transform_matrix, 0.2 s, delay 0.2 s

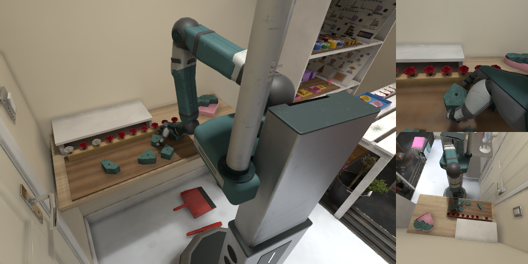R 481 221 45, 18 60 -78, 96 -28 0, 46, tips 15 5 125, 15 89 125, 6 43 74. Base. Camera -331 417 734, 70 -36 -61, -41 -91 6
matrix: 0.221 0.959 0.178 0.481 0.745 -0.284 0.603 0.221 0.629 -0.001 -0.777 0.045; gripper: 0.046; thumb: 0.015 0.005 0.125; index: 0.015 0.089 0.125; middle: 0.006 0.043 0.074
base: 0.000 0.000 0.000

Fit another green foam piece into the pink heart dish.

matrix: 0.166 0.980 0.107 0.481 0.830 -0.197 0.522 0.223 0.533 0.002 -0.846 0.067; index: 0.015 0.090 0.126
